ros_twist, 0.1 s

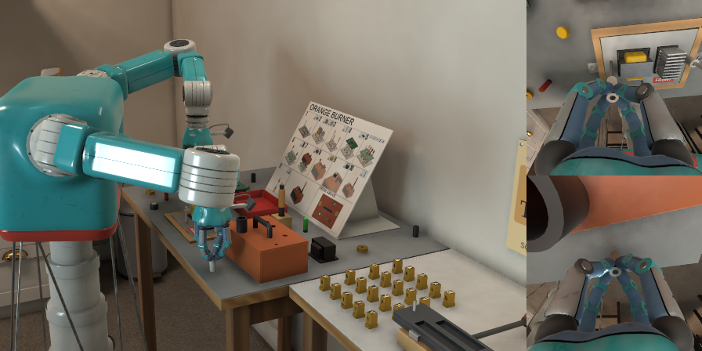R 329 -174 41, 1 0 -100, -60 -80 0, 8, tips 0 -9 123, 11 0 123, 0 13 123, -11 0 123. L 317 177 121, -3 -4 -100, 84 -54 0, 8, tips 0 8 122, 10 0 122, 0 -14 123, -11 0 122. Base. Camera 237 -1510 638, 14 94 -30, 99 -15 0

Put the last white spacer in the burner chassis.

right_twist: {linear: {x: 0.000, y: 0.000, z: 0.000}, angular: {x: 0.00, y: 0.00, z: 0.00}}
right_gripper: {position: 0.000}
right_thumb: {thumb_x: 0.000, thumb_y: 0.000, thumb_z: 0.000}
right_index: {index_x: 0.000, index_y: 0.000, index_z: 0.000}
right_middle: {middle_x: 0.000, middle_y: 0.000, middle_z: 0.000}
right_ring: {ring_x: 0.000, ring_y: 0.000, ring_z: 0.000}
left_twist: {linear: {x: -0.001, y: -0.001, z: -0.108}, angular: {x: 0.00, y: 0.00, z: 0.00}}
left_gripper: {position: 0.000}
left_thumb: {thumb_x: 0.000, thumb_y: 0.000, thumb_z: 0.000}
left_index: {index_x: 0.000, index_y: 0.000, index_z: 0.000}
left_middle: {middle_x: 0.000, middle_y: 0.000, middle_z: 0.000}
left_ring: {ring_x: 0.000, ring_y: 0.000, ring_z: 0.000}
cmd_vel: {linear: {x: 0.000, y: 0.000}, angular: {z: 0.00}}
